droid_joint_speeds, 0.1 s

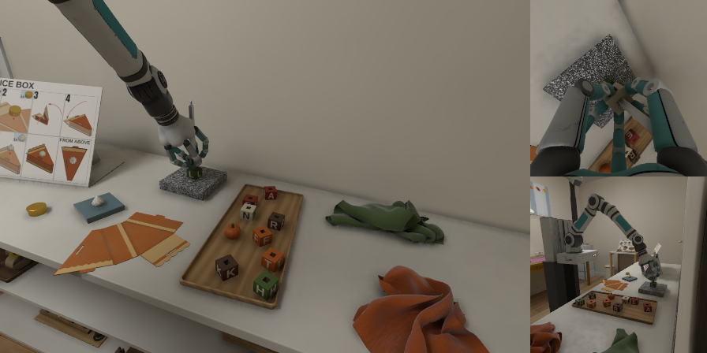R joints 4 37 100 -31 18 118, 723 -86 97, 45 -19 -87, -13 -98 15, 35, tips 0 -26 147, 27 -8 147, 16 21 147, -14 20 147, -23 -8 146. Torso joints 619. Base. Camera 34 -447 431, 87 17 -45, 23 -97 7

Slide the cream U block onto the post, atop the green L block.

[0.00, 0.11, -0.01, -0.18, -0.08, 0.19, 0.88, 0.000, -0.019, 0.003, 0.018, -0.009, 0.014, -0.006, 0.009, 0.002, 0.000, 0.015, 0.004, -0.016, 0.000, 0.006, 0.000, 0.000, 0.000, 0.00]
